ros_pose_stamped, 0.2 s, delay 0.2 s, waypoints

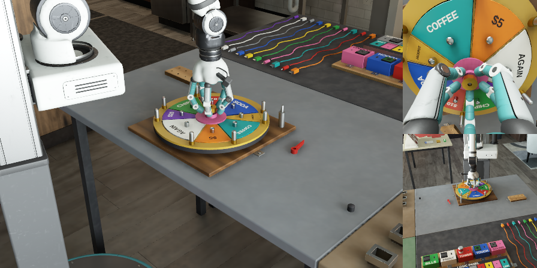R 432 -3 73, -1 0 -100, -60 80 0, 40, tips 0 -28 147, 27 -9 146, 16 23 146, -17 23 147, -27 -8 146. Base. Camera -118 -1170 725, 35 79 -50, 91 -42 -2
pose: {position: {x: 0.4315, y: -0.0030, z: 0.0730}, orientation: {x: 0.313, y: -0.950, z: -0.001, w: 0.002}}
gripper: {position: 0.0400}
thumb: {thumb_x: 0.0000, thumb_y: -0.0276, thumb_z: 0.1469}
index: {index_x: 0.0268, index_y: -0.0089, index_z: 0.1461}
middle: {middle_x: 0.0161, middle_y: 0.0226, middle_z: 0.1465}
ring: {ring_x: -0.0169, ring_y: 0.0231, ring_z: 0.1468}
little: {little_x: -0.0266, little_y: -0.0084, little_z: 0.1461}
base: {forward: 0.0000, left: 0.0000, turn_left: 0.000}

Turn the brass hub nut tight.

pose: {position: {x: 0.4314, y: -0.0030, z: 0.0733}, orientation: {x: 0.512, y: -0.859, z: -0.001, w: 0.003}}
gripper: {position: 0.0359}
thumb: {thumb_x: 0.0000, thumb_y: -0.0236, thumb_z: 0.1469}
index: {index_x: 0.0248, index_y: -0.0079, index_z: 0.1471}
middle: {middle_x: 0.0141, middle_y: 0.0196, middle_z: 0.1465}
ring: {ring_x: -0.0149, ring_y: 0.0201, ring_z: 0.1468}
little: {little_x: -0.0246, little_y: -0.0084, little_z: 0.1471}
base: {forward: 0.0000, left: -0.0001, turn_left: 0.000}
